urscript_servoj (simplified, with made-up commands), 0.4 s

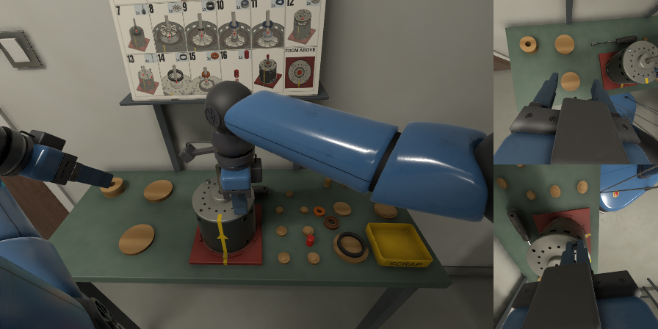R joints -47 26 65 0 -91 139, 425 156 940, 0 0 -100, -100 3 0, 9. L joints 48 4 103 33 -93 -64, 454 445 1026, 53 -22 -82, -39 -92 0, 66. Torso joints 844. Base. Camera 105 140 1314, 77 -1 -64, -5 -100 -5
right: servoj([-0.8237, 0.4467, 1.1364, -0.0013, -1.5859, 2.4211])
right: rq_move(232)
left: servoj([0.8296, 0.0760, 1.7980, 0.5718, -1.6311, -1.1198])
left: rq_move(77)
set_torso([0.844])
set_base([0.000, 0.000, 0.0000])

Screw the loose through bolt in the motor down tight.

right: servoj([-0.8222, 0.4481, 1.1328, 0.0011, -1.5846, 2.9294])
right: rq_move(191)
set_base([0.000, 0.000, 0.0001])
